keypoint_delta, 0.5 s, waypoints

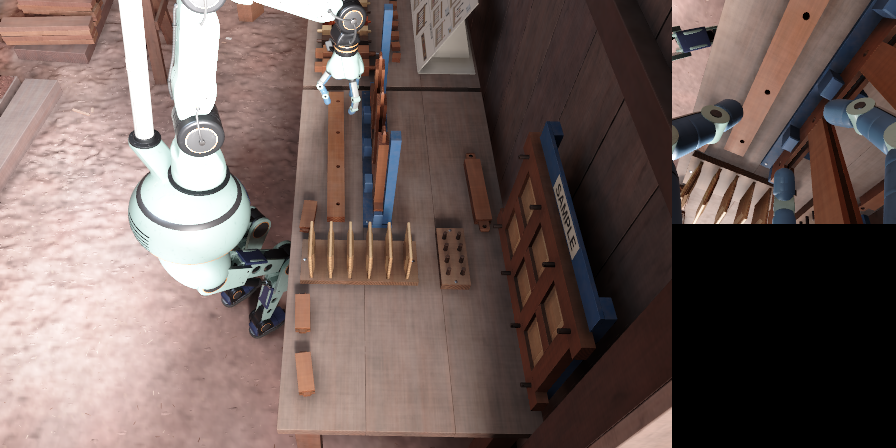R 21 1075 1190, -3 99 -10, 100 2 -5, 67, tips 0 -42 147, 36 20 147, -36 21 146. Base. Camera 1289, 0 81 59, 100 0 0

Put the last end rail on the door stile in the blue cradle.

R546390500509504492518494488t500499500i501500500m499501500 B500500500
